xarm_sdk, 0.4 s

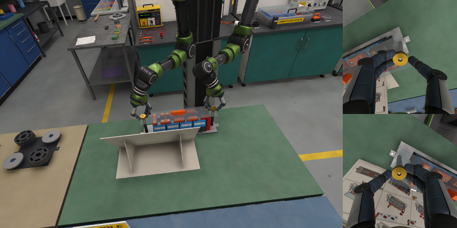R 274 -514 149, 0 1 -100, -31 95 1, 25, tips 0 -25 145, 12 18 147, -12 17 147. L 359 -135 149, 0 0 -100, 66 75 0, 27, tips 0 27 145, 12 -17 147, -12 -18 147. Base. Camera 1054 -543 859, -71 17 -69, 30 95 -7
right.set_servo_cartesian([273.9, -513.5, 149.5, 179.5, 0.0, -161.7])
right.set_gripper_position(170)
right.move_thumb(0.0, -24.9, 145.5)
right.move_index(11.5, 17.7, 146.7)
right.move_middle(-11.5, 17.2, 147.1)
left.set_servo_cartesian([359.3, -134.8, 149.3, -179.9, 0.3, 139.0])
left.set_gripper_position(183)
left.move_thumb(0.0, 26.6, 144.7)
left.move_index(11.5, -17.1, 146.5)
left.move_middle(-11.5, -18.1, 147.0)
base.move(0.0, 0.0, 0.0)

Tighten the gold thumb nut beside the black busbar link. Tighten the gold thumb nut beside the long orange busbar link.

right.set_servo_cartesian([274.4, -515.0, 149.8, 179.7, 0.0, -218.7])
right.set_gripper_position(54)
right.move_thumb(0.0, -10.9, 141.5)
right.move_index(11.5, 7.7, 143.6)
right.move_middle(-11.5, 5.2, 143.1)
left.set_servo_cartesian([359.3, -133.5, 149.2, -179.4, 0.0, 81.6])
left.set_gripper_position(57)
left.move_thumb(0.0, 14.0, 141.2)
left.move_index(11.5, -5.5, 142.3)
left.move_middle(-11.5, -7.1, 143.0)
